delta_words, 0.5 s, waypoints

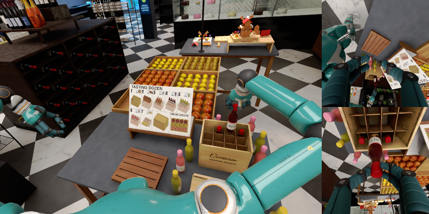R 320 546 651, 11 91 40, -96 -1 29, 17, tips 0 -16 145, 12 18 146, -12 18 146. L -502 475 514, 49 87 7, -12 -1 99, 26, tips 0 22 146, 12 -21 147, -12 -21 147. Base. Camera 902, -7 61 79, 99 11 0

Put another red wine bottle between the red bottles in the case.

R down 120 cw 1 close 15t500525487i500478490m500480492 L down 1 near 1 close 1t500500500i500500500m500500500 B500500500
